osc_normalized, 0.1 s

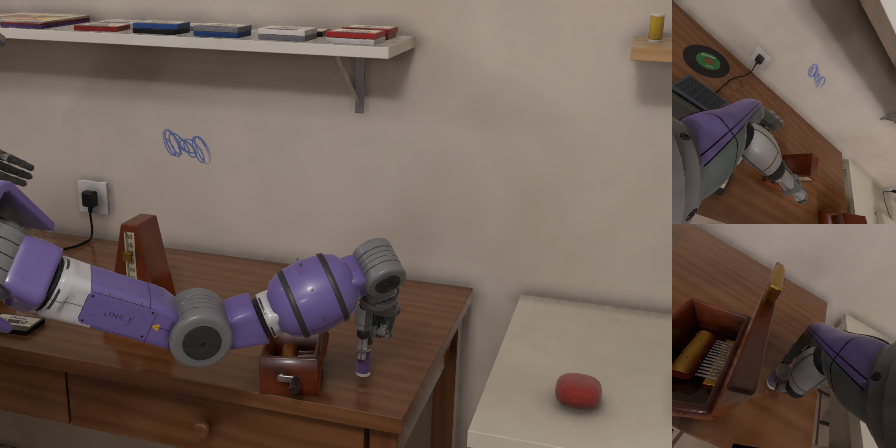R 501 -602 57, -5 15 -99, 100 4 -4, 7, tips 15 32 124, 16 63 125, 6 45 63, -10 43 56. L 523 97 319, 22 -92 -32, -85 -34 41, 96, tips 15 12 123, 21 -106 124, 4 -106 125, -13 -107 122. Camera -844 -1007 737, 90 31 -31, 33 -95 1

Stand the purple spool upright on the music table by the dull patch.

[-0.002, -0.004, -0.032, 0.000, 0.000, 0.000, 1.00, 0.000, 0.000, 0.000, 0.000, 0.000, 0.000, 0.000, 0.000, 0.000, 0.000, 0.000, 0.000, 0.000, 0.000, 0.000, 0.000, 0.000, 0.000, -1.00, 0.000, 0.000, 0.000, 0.000, 0.000, 0.000, 0.000, 0.000, 0.000, 0.000, 0.000, 0.000]
